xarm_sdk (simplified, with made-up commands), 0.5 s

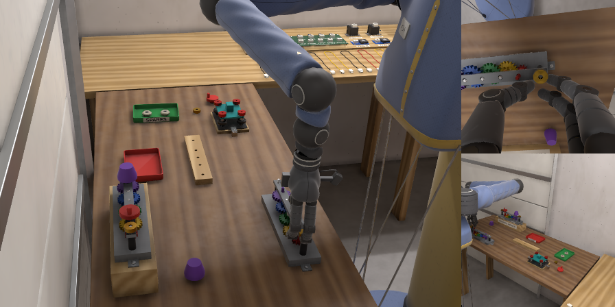R 520 279 90, 4 -1 -100, 15 99 0, 12, tips 0 -18 176, 15 24 179, -15 10 176. Base. Camera 881 1311 915, -16 -85 -50, -98 18 2
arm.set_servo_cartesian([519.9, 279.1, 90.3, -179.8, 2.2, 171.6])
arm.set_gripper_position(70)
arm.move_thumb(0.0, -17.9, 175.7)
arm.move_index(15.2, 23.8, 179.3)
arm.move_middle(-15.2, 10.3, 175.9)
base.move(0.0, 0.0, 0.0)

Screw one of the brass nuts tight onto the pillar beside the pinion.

arm.set_servo_cartesian([499.2, 280.5, 89.8, -179.9, 0.2, 140.5])
arm.set_gripper_position(0)
arm.move_thumb(0.0, -11.4, 173.1)
arm.move_index(15.2, 9.7, 175.2)
arm.move_middle(-15.2, 8.9, 175.4)
base.move(-0.8, -0.3, 0.1)
